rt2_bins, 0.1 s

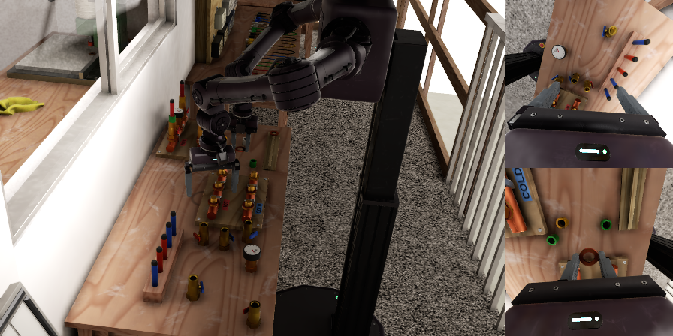R 358 -205 100, 0 0 -100, -100 -1 0, 36. L 378 319 255, 0 0 -100, 94 34 0, 110. Base. Camera 188 1592 1097, 6 -86 -51, -99 -10 6

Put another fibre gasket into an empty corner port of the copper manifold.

0 135 145 128 128 128 128 180 128 128 128 128 128 128 0 128 128 128
